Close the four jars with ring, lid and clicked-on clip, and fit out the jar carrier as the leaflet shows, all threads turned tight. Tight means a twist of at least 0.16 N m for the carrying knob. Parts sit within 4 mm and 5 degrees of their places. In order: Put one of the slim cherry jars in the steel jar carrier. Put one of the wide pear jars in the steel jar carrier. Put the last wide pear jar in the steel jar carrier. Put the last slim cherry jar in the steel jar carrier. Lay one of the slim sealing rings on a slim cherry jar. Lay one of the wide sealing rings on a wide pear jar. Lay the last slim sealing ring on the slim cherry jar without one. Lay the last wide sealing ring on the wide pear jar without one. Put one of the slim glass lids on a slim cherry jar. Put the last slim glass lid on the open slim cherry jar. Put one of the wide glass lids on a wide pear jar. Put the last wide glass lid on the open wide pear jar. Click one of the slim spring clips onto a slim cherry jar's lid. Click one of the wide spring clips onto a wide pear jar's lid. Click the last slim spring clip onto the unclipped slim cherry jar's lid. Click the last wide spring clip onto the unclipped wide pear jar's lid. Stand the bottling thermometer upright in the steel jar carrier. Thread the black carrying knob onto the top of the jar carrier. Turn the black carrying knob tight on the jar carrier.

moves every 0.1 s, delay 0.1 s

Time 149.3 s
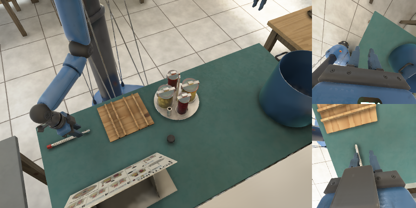C557 R408733367532594515541501409032e419665433 L637680529500600500566500425028e557626529

R451515490502498495500
R452515490501498495500
R455514490501499496500
R467510493502499498500
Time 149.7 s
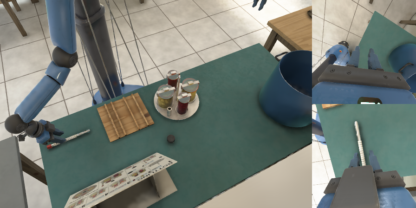C557 R387740363539590519544500410032e407661417 L637680529500600500566500425028e557626529

R479506496501499499500
R490503498
hold
hold
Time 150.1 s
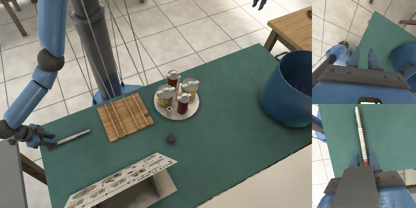C557 R379743361541589520544500410032e398656407 L637680529500600500566500425028e557626529

hold
hold
hold
R499501500
